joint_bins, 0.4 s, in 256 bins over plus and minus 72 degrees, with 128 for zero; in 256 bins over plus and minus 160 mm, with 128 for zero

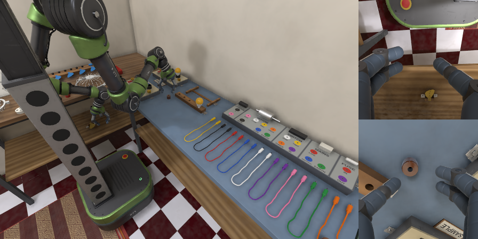R joints -29 10 105 -34 -100 -118, 505 -46 855, -6 6 -100, -73 68 8, 46, tips 0 -32 145, 12 31 146, -12 31 146. L joints -7 -39 104 0 -104 0, 104 219 619, 0 0 -100, -99 12 0, 40, tips 0 29 145, 12 -28 147, -12 -28 146. Torso joints 596. Base. Camera -31 -824 1413, 48 59 -65, 77 -64 0

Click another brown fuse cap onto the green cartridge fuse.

129 128 127 128 129 128 94 128 128 128 128 128 128 128 128 128 128 128 128 128 128 128 81 128 128 128 128 128 128 128 128 128 128 128 128 128
